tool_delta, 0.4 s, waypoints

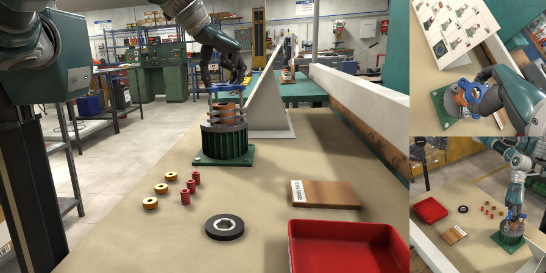R 35 79 720, -1 100 0, 91 1 41, 51, tips 15 14 125, 24 79 125, 7 81 125, -10 43 56, -22 42 50. Base. Camera 264, -2 28 96, 100 7 0

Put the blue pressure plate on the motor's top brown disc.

R500500536500500500486t500527494i499488498m499483496r500500500l500500500 B500500500
